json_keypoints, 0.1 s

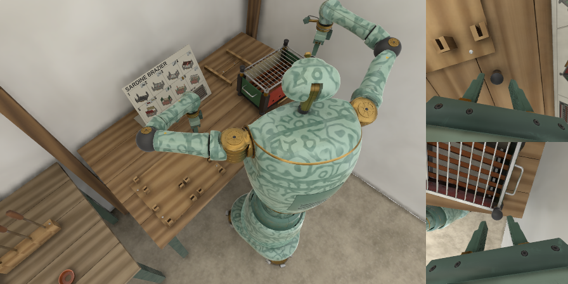R 551 -336 1050, 0 0 -100, 79 -61 0, 40. L 408 338 846, 0 1 -100, 100 1 0, 50. Base. Camera -339 407 1912, 51 -11 -85, -27 -96 -4
{"right": {"points": [551.2, -336.4, 1170.4, 526.9, -318.0, 1050.5, 574.8, -354.7, 1050.3]}, "left": {"points": [408.5, 337.5, 966.0, 443.4, 338.6, 845.9, 372.9, 337.9, 846.1]}, "base": [0.0, 0.0, 0.000]}

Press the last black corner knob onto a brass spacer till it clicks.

{"right": {"points": [551.1, -336.7, 1170.4, 526.8, -318.3, 1050.4, 574.8, -355.0, 1050.3]}, "left": {"points": [408.0, 337.4, 942.9, 443.2, 338.5, 822.9, 372.8, 337.8, 822.9]}, "base": [-0.1, 0.0, 0.000]}
